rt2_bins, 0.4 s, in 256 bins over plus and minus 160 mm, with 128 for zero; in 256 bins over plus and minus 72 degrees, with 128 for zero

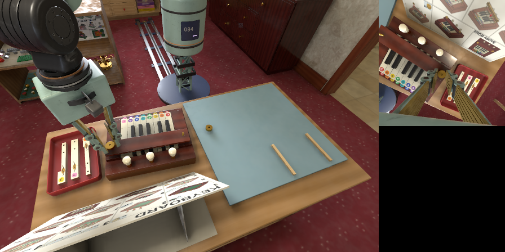R 887 -537 872, 0 0 -100, 33 -94 0, 27. Camera 1247 -414 1332, -58 23 -78, 33 94 2

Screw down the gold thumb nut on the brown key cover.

0 128 128 128 128 128 68 231
